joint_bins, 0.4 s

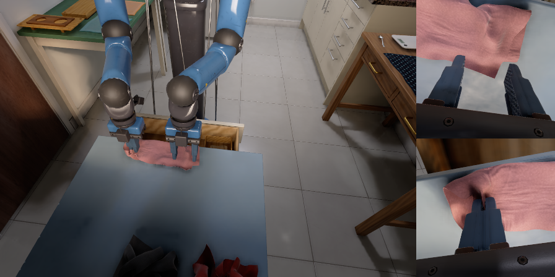R joints -20 7 88 0 -95 19, 461 -81 136, 1 0 -100, 0 100 0, 3. L joints -17 7 93 -2 -92 18, 492 96 165, 14 0 -99, -1 100 0, 50. Torso joints 739. Base. Camera 892 199 727, -65 -5 -76, -11 99 3

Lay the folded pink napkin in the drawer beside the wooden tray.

128 128 128 128 128 128 9 130 122 127 119 166 127 106 128 128 128 128
